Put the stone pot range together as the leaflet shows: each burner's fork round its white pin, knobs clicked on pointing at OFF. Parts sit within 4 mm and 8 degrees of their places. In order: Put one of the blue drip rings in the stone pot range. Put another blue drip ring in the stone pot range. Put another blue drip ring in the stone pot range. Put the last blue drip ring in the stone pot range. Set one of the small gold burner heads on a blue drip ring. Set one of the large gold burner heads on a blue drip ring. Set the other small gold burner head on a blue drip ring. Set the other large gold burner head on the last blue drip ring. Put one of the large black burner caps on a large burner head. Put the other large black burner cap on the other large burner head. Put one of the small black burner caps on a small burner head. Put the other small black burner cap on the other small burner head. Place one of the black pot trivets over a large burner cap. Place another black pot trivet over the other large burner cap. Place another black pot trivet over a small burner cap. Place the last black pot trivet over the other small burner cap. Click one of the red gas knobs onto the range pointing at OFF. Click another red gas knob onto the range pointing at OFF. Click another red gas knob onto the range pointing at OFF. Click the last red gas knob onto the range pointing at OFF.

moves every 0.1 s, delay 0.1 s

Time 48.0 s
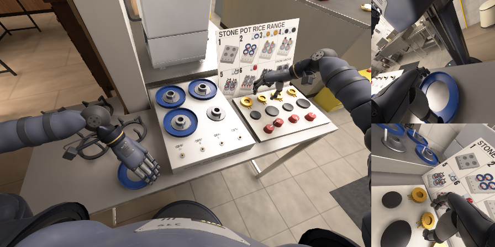C555 R590619374500600500415500553060t515510624i524585626m506585625r490540566l479539560e613569286 L456629290501600499420501560096t515527614i521381616m504380618r487380614l472386595e369566274

Lt500500501m500502500r500505503
Lt499495501i500506502m500502499
Lt500488505i500510504m500505500
L499501500t500485505i500511504m500506501
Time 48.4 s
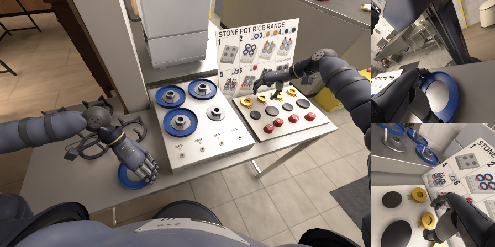C555 R590619374500600500415500553060t515510624i524585626m506585625r490540566l479539560e613569286 L456630290501600499420501560096t515527616i521382617m504383619r488387619l472392600e369567274

Lt499486506i499517507m500512505r500503501l499500500
L500499499t499483506r500506503l499503502
L500497500i499518507r500505501
L499494500i500517506r500504501
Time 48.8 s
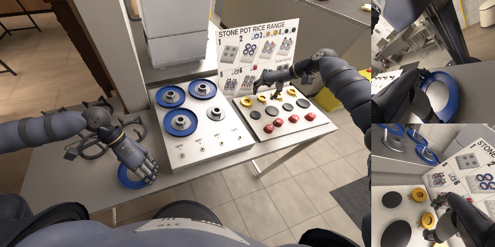C555 R590619374500600500415500553060t515510624i524585626m506585625r490540566l479539560e613569286 L456629290501600499420501560096t516524617i521383618m504384621r487389620l472394601e369567274

L500490500
L502479501t497482505m501510502r501502501e499491502
L505468503
L512461508500499501500t497484505i499514505l500498499
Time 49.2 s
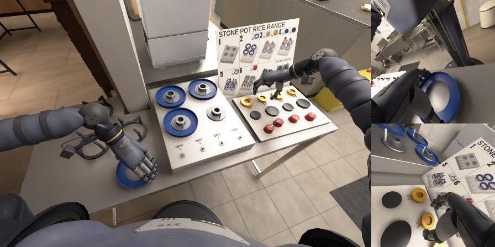C555 R590619374500600500415500553060t515510624i524585626m506585625r490540566l479539560e613569286 L456624290501600500420501560096t516524617i521384618m504384621r487390620l472397603e369565274

L519460513t497486504r500504501
L527464519499498500500i499515506m500510502
L533469523499498500500
L538474527r501503501e532499544
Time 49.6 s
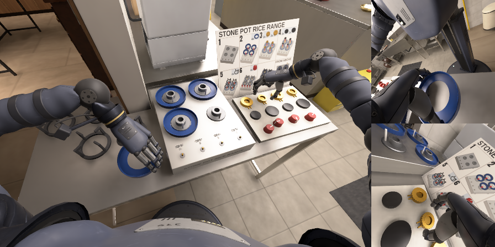C555 R590619374500600500415500553060t515510624i524585626m506585625r490540566l479539560e613569286 L464608296500600499419500559096t516523617i521383618m504383621r487389620l472395602e374563283

L542479529500499500500e537496544
L544484530499498500500e541497541
L545488531t496488504r501504501e543498537
L546491532500498500500e544497533
